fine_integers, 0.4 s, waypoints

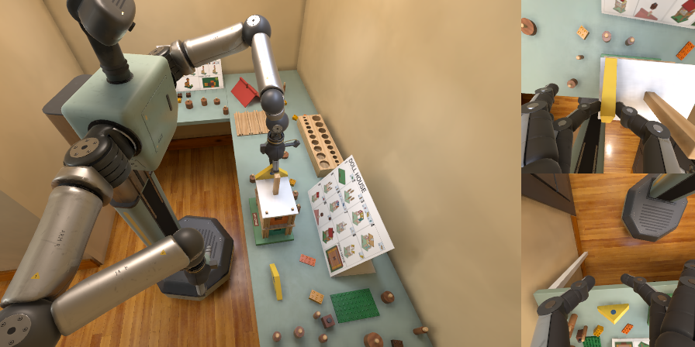R 298 -372 190, -1 0 -100, -26 97 1, 37, tips 0 -29 145, 23 102 129, 0 26 147, -23 101 131. L 492 56 277, -1 0 -100, 25 -97 0, 14, tips 0 16 144, 23 -78 145, 0 -15 146, -23 -89 140. Base. Camera 489 -596 1035, -4 63 -78, 100 9 2
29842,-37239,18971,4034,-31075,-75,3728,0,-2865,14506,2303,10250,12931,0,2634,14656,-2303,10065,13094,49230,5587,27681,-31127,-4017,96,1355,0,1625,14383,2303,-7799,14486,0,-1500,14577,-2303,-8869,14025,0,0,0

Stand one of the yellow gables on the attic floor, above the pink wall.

29868,-37246,18991,4035,-31075,-53,3792,0,-2835,14503,2303,10256,12955,0,2645,14651,-2303,10310,12826,49265,5602,27659,-31125,-4021,104,1722,0,1842,14402,2303,-7807,14479,0,-1671,14593,-2303,-8893,14041,7,0,-5
